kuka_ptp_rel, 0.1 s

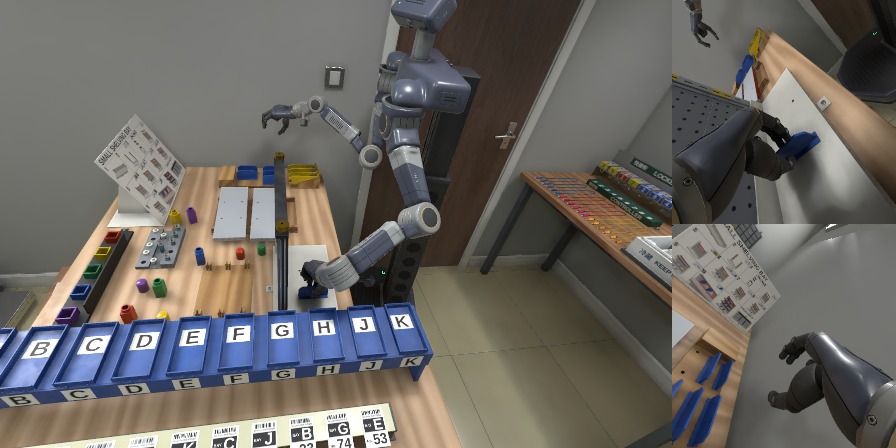R joints -68 36 72 111 -24 -55 -33, 561 -165 1047, 44 -24 -86, 90 13 42, 53, tips 15 13 124, 24 81 125, 6 81 125, -10 40 66, -22 39 59. L joints -73 -50 107 61 88 -96 -133, 271 530 855, 29 2 -96, -22 97 -5, 18, tips 15 -31 124, 24 -63 125, 7 -63 125, -9 -40 64, -21 -38 59. Torso joints 656. Base. Camera 221 1180 1610, 1 -79 -61, -99 -9 10

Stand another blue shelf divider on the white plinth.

L: PTP_REL {A1 0.52, A2 -0.33, A3 0.12, A4 1.10, A5 0.27, A6 -0.63, A7 0.79}
L: GRIP(17.8)
